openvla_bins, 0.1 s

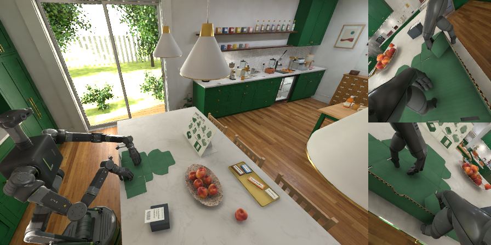R -465 448 1229, -6 87 49, 92 -14 36, 45, tips 15 16 124, 21 77 125, 4 76 125, -12 76 122, -28 78 109. L -440 365 1373, 2 85 53, -61 -41 68, 27, tips 15 -24 123, 21 -66 124, 4 -67 124, -12 -70 122, -28 -72 109. Base. Camera 1042, -1 -85 -53

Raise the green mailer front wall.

126 127 130 129 129 127 108 128 129 128 128 129 128 128 127 128 128 127 128 128 127 128 128 128 128 128 128 128 33 128 128 128 128 128 128 128 128 128 128 128 128 128 128 128 128 128 128
